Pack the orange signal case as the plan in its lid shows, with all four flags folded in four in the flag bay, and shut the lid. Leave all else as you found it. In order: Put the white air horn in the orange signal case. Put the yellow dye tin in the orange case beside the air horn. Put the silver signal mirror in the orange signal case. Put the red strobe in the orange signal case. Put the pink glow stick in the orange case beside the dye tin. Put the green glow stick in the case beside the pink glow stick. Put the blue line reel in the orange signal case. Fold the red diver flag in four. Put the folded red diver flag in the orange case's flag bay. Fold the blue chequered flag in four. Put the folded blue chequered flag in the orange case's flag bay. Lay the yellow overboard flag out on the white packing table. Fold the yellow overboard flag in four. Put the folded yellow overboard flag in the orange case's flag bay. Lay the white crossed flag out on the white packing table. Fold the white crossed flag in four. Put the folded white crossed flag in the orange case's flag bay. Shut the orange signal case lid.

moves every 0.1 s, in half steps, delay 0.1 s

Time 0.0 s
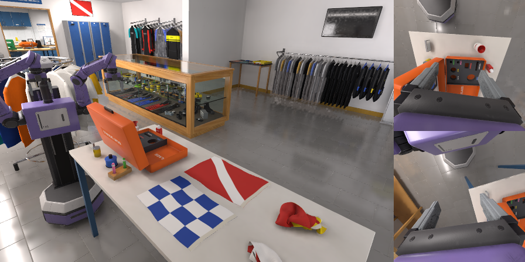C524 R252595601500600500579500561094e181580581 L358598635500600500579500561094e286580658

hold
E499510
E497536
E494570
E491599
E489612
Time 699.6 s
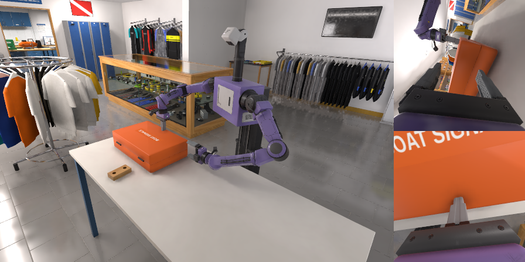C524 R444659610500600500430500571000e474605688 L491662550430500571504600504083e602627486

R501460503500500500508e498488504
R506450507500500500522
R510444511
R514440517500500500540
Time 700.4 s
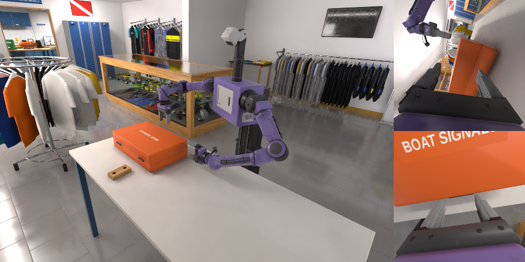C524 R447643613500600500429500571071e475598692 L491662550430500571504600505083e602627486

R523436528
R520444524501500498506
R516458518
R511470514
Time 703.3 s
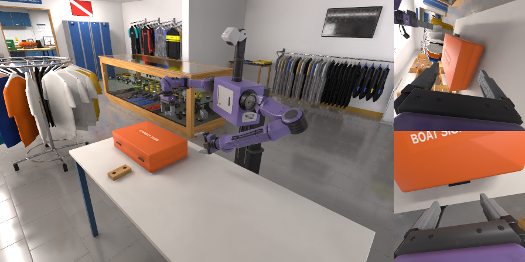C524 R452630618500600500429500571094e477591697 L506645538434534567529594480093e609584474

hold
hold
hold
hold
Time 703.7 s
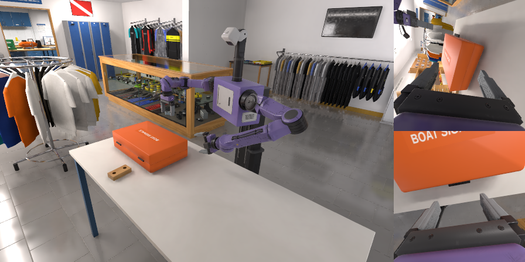C524 R452630618500600500429500571094e477591697 L506645538434534567529594480093e609584474

done
